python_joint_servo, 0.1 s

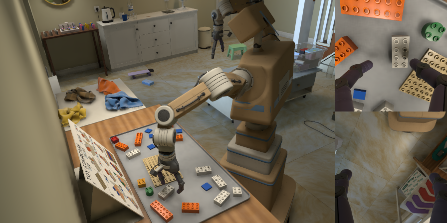R joints 154 22 -115 100 -84 53 69, 349 -213 272, 0 0 -100, 0 100 0, 126, tips 0 -74 146, 0 74 147. L joints 26 122 -66 82 -53 34 -115, 106 718 53, 0 -1 -100, 100 -10 0, 61, tips 0 39 146, 0 -39 146. Torso joints 354. Base. Camera -360 1306 814, 53 -69 -50, -82 -57 -8
right.servo_j([2.684, 0.382, -2.009, 1.745, -1.459, 0.925, 1.196])
right.gripper.move(0.126)
right.move_thumb(0.000, -0.074, 0.146)
right.move_index(0.000, 0.074, 0.147)
left.servo_j([0.453, 2.123, -1.146, 1.438, -0.924, 0.596, -2.012])
left.gripper.move(0.061)
left.move_thumb(0.000, 0.039, 0.146)
left.move_index(0.000, -0.039, 0.146)
torso.move(0.354)
base.move(0.000, 0.000, 0.000)

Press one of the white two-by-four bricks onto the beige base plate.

right.servo_j([2.685, 0.384, -2.008, 1.747, -1.460, 0.926, 1.196])
left.servo_j([0.381, 2.083, -1.071, 1.373, -0.935, 0.614, -2.022])
left.gripper.move(0.062)
left.move_thumb(0.000, 0.039, 0.145)
